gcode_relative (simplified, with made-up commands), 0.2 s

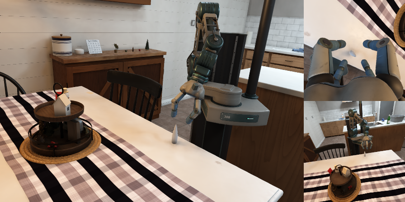R 296 -246 148, 25 -33 -91, -82 -58 -1, 72, tips 0 -46 158, 46 0 158, 0 45 157, -46 0 157. Camera 1236 -349 544, -94 -3 -34, -5 100 6

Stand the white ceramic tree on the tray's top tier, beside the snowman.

G91 G1 X-0.9 Y3.5 Z-7.0 A0.2 B-0.2 C0.3 S72.1
